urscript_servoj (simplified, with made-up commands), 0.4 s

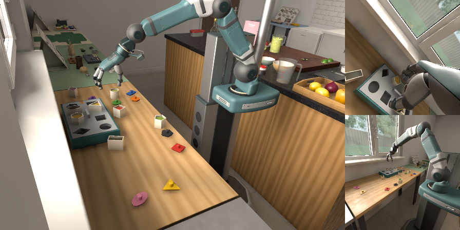R joints 99 27 87 28 -12, -31 -637 238, -13 -1 -99, 2 -100 1, 63, tips 15 8 124, 24 86 126, 7 86 125. Torso joints 635. Base. Camera 952 -829 643, -78 39 -48, 42 91 5
servoj([1.7246, 0.4762, 1.5097, 0.4882, -0.2156])
rq_move(89)
set_thumb([0.015, 0.008, 0.124])
set_index([0.024, 0.086, 0.126])
set_middle([0.007, 0.086, 0.125])
set_torso([0.635])
set_base([0.000, 0.000, 0.0000])

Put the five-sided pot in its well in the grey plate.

servoj([1.7214, 0.4471, 1.5322, 0.5042, -0.2011])
set_middle([0.007, 0.085, 0.125])
set_base([0.000, 0.000, -0.0003])
